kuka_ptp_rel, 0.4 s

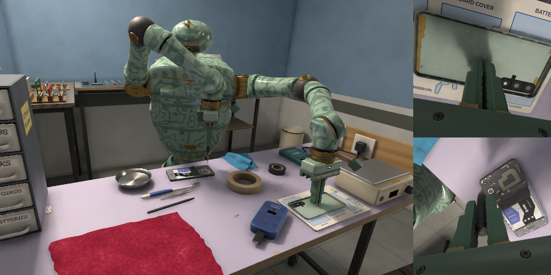R joints 154 -8 -124 99 -59 65 153, 452 56 100, 1 -1 -100, 100 -9 1, 11. L joints 122 37 -121 61 -96 84 18, 691 351 23, 8 2 -100, 39 -92 1, 3. Torso joints 140. Base. Camera 1282 -34 419, -94 9 -34, 8 100 5

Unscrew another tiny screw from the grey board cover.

R: GRIP(0.0)
L: PTP_REL {A1 -0.01, A2 0.44, A3 0.29, A4 0.50, A5 0.09, A6 -0.46, A7 0.28}
L: GRIP(13.6)
